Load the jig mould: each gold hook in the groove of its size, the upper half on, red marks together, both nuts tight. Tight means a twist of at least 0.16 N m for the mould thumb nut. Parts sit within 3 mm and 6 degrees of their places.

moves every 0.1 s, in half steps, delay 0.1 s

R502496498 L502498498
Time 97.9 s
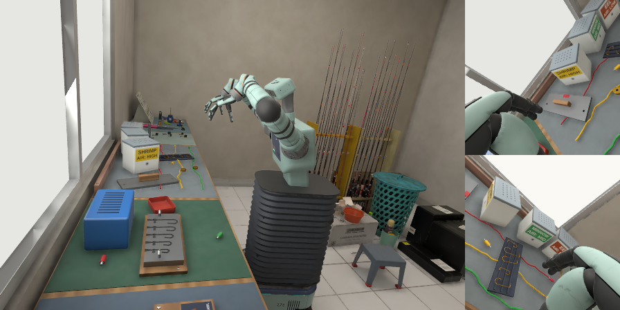C517 R477565682500600500400500491081t513490603i518589604m503590605e542550738 L493556575500600500600500509080t513510603i518411604m503410605e538530507

R504488499 L504490499e506488501
R506472499500500502500e500480498 L506472499500500502500e520462502
R508454500e502464498 L510454500e530442504
R508446500e501456496 L510446500e527438505
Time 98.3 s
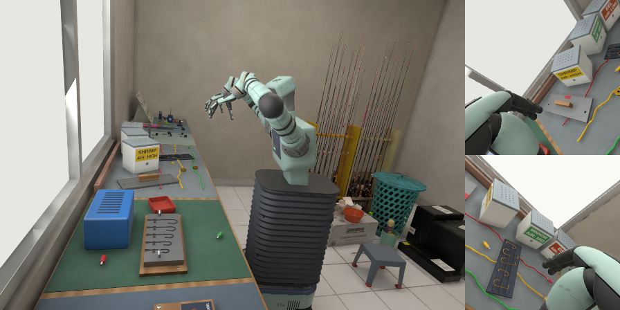C517 R477559682499600500400499491081t513490603i518589604m503590605e543545738 L493550575499600500600501509080t513510603i518411604m503410605e543522508

R504450499e497458493 L504448499e521444506
R498460498e497462495 L496460497e515452507
R495474497e499466496 L492474498e509460504
R494490499500500498500e500478498 L494490499500500498500e504474501
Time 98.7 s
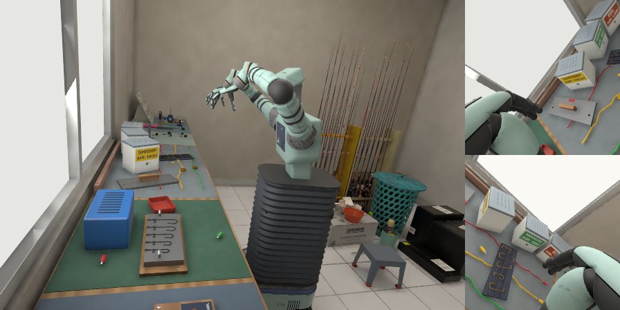C517 R477550682500600500400500491081t513490603i518589604m503590605e543536737 L493541575499600500600501509080t513510603i518411604m503410605e547511509

L500500498
L502500498
R502496498
hold
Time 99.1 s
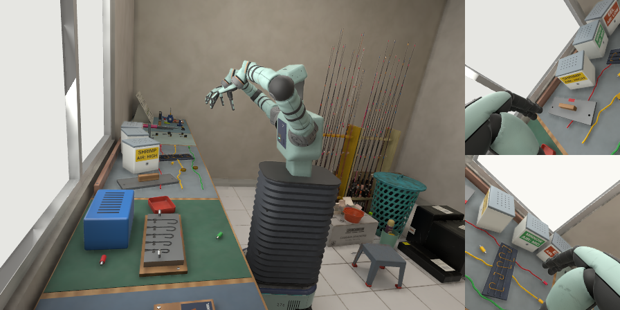C517 R476550682500600500400500491081t513490603i518589604m503590605e543535737 L492541575501600500600500509080t513510603i518411604m503410605e547509509

hold
Ri499500500m500496500
Ri498500500m500476497
Ri496500500m501455480
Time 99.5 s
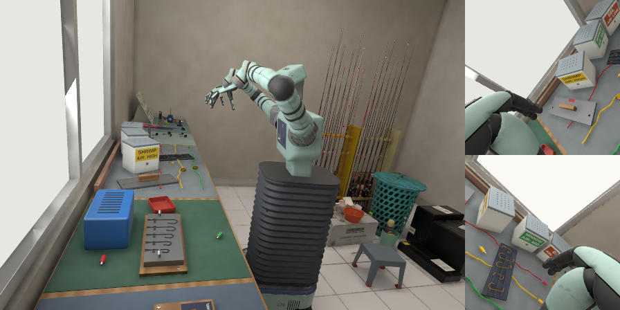C517 R477550682500600500400500491081t513490603i517589604m503582605e543535737 L493541575500600500600500509080t513510603i518411604m503410605e547509509

Ri496500500m501455466
Rm501473462
Rm501490477
Rm501498490
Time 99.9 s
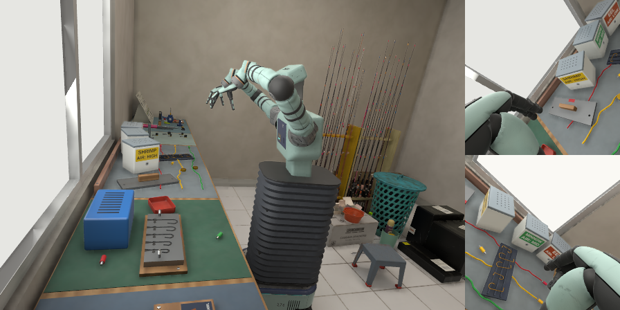C517 R476550682500600500400500491060t513490603i513588604m505537566e543535737 L493541575500600500600500509080t513510603i518411604m503410605e547509509

Rm500500496
R502498498t500502501i500498501m500500498
R494514499t500507501i500493499
R484534501500496500500t500510498i500488494
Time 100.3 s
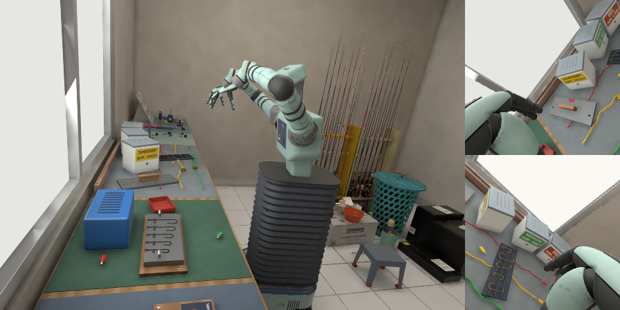C517 R476552682500600500400500491057t513491604i513584605m505537562e543535738 L493541575500600500600500509080t513510603i518411604m503410605e547509509

R471558502500490500500t500512494i500487489
R461580502500484502500i500489488
R456592503500480502500i500490492
R454596505502478502500t497498492i501490496
